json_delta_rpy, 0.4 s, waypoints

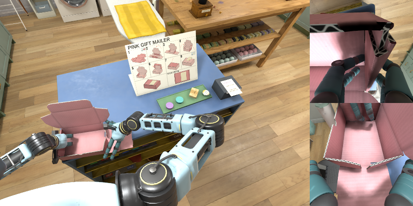R 389 -84 834, 10 69 -72, 99 -14 0, 112, tips 18 -95 112, 19 94 113, -19 93 114, -19 -94 113. L 441 114 825, 42 -6 -91, 14 99 0, 4, tips 24 22 131, 19 2 125, -19 -11 131, -19 25 134. Base. Camera 26 -212 1627, 53 -17 -83, -27 -96 2

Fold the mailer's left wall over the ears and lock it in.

{"right": {"position": {"x": -5.7, "y": 2.1, "z": 0.0}, "rotation": {"roll": 0.5, "pitch": -0.3, "yaw": -1.4}, "thumb": {"thumb_x": 0.1, "thumb_y": -0.2, "thumb_z": 0.2}, "index": {"index_x": 0.0, "index_y": 0.9, "index_z": -0.5}, "middle": {"middle_x": 0.0, "middle_y": 0.7, "middle_z": -0.7}, "ring": {"ring_x": 0.0, "ring_y": -0.3, "ring_z": -0.3}}, "left": {"position": {"x": -0.8, "y": -0.8, "z": -1.7}, "rotation": {"roll": -0.4, "pitch": 0.0, "yaw": 0.1}, "grip": 0.00, "thumb": {"thumb_x": 0.5, "thumb_y": -10.1, "thumb_z": -2.7}, "index": {"index_x": 0.0, "index_y": 9.7, "index_z": -5.9}, "middle": {"middle_x": 0.0, "middle_y": -0.1, "middle_z": 0.0}, "ring": {"ring_x": 0.0, "ring_y": -4.6, "ring_z": -0.7}}}
